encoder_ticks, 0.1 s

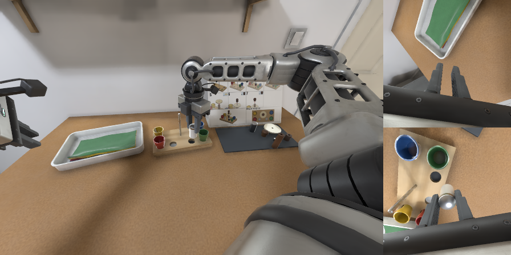R joints 111 60 -108 107 -80 87 -53, 422 -280 133, 0 -1 -100, -99 -14 0, 29. L joints 119 36 -107 104 -95 73 -21, 521 135 221, 50 0 -87, -87 0 -50, 18. Torso joints 346. Base. Head -35 38. Camera 110 -50 432, 64 -46 -61, -58 -81 0
3309,2731,819,3269,1133,3043,1449,29,3401,2463,832,3234,964,2881,1805,18,346,0,0,2048,1645,2477

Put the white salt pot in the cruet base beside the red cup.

3285,2661,828,3225,1137,3023,1473,26,3401,2463,832,3233,964,2881,1805,18,346,0,0,2048,1645,2477
